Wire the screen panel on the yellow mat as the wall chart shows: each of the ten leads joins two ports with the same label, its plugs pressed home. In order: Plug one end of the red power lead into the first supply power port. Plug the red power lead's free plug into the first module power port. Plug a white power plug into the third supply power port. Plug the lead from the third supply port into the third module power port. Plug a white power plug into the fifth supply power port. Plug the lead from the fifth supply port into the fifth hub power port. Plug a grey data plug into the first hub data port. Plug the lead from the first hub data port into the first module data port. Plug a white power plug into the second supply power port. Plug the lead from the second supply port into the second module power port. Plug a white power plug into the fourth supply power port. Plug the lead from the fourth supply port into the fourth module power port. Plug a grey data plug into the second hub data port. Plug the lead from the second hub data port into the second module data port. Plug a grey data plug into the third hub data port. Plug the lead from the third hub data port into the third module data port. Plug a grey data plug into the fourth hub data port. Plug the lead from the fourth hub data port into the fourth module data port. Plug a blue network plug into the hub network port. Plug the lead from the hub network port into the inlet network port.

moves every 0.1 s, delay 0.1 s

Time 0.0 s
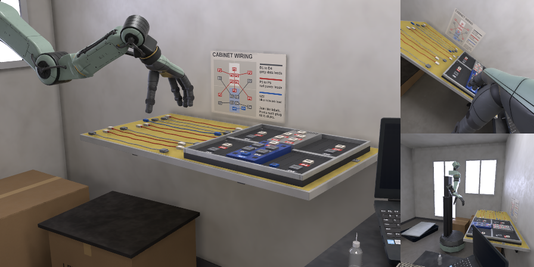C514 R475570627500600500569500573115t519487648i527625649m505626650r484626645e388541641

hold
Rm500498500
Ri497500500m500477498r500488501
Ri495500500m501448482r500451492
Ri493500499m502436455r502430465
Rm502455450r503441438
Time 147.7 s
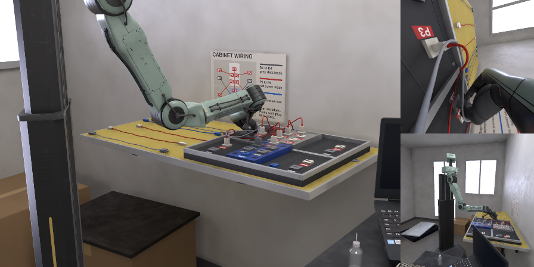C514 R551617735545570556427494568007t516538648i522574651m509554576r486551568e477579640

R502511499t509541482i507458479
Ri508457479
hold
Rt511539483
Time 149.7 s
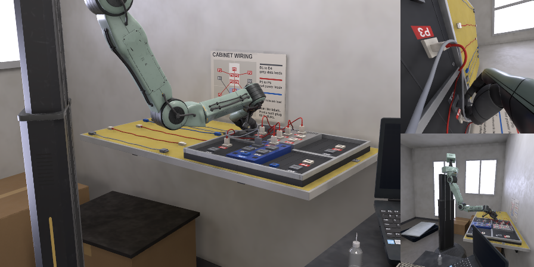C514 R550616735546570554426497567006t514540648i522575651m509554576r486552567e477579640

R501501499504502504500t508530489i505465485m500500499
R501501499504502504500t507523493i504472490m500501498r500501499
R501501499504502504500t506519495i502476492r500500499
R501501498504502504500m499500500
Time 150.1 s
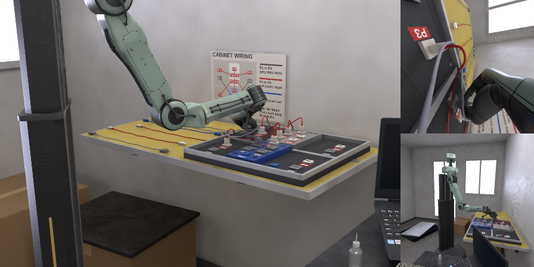C514 R551616734544570556428491568006t515539648i523575651m509554575r486552567e477579639

R501500498504502504500t506522494m500499501r500499501
R501500499504502504500
hold
hold
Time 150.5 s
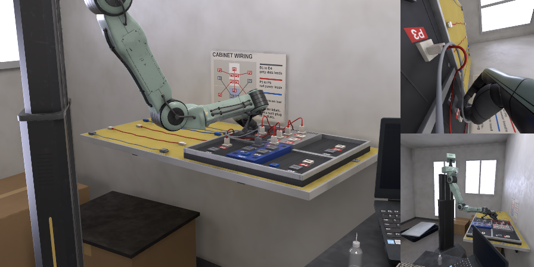C514 R551616734542569559431482570009t516536649i521574651m508554574r486552566e477580638

R500500500500500500500
hold
hold
R499500501498500499500
R498500501497499497500
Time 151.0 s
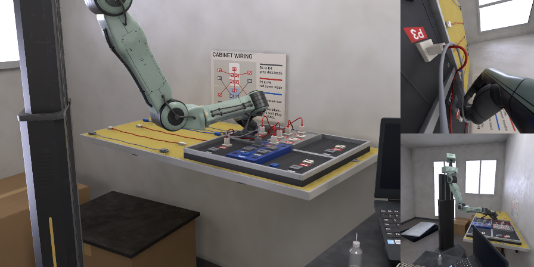C514 R551616734541569559431481570008t516536649i521574651m509554575r486552567e477580638

R498500501497498497500
R498501501496499497500
hold
R500501501
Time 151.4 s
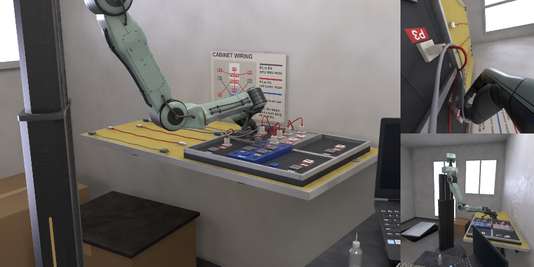C514 R550616734544570556430488570008t516536649i521574651m509554575r486552567e476580639

R500502500
R500502500
R500502500501500501500
R501502500501501501500
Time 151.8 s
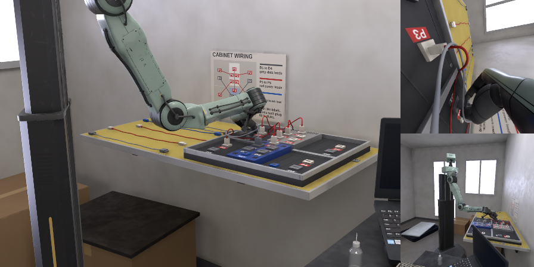C514 R550617735544570557430487570008t516536649i521574651m509554575r486552567e476580639

R501502500501501501500
hold
Rt506527491i505473490m500500501
Rt506531489i505469488
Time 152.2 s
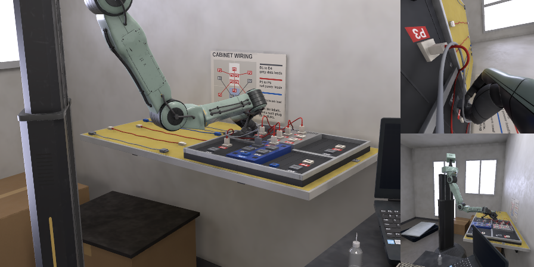C514 R550617735543570557430486570008t516537649i521574651m509554575r486552567e476580639

Rt507535487i506466485
Rt507537485i503463482
Rt508540483i502459479
Rt510542481i506457477
